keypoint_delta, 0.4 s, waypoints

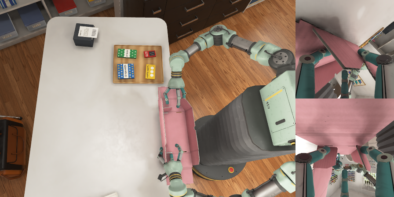R 254 1191 434, 6 58 -81, 89 -40 -22, 85, tips 0 -50 147, 45 27 147, -43 25 147. L 209 1189 163, -4 53 85, -97 -21 9, 75, tips 0 46 147, 39 -22 147, -39 -23 147. Base. Camera 2100, 7 93 36, 100 -8 0

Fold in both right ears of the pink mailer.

R482488434504499501496503503t500500500i498497500m500500500 L501512499482491504516502501t500498500i529493497m500500500 B500500500
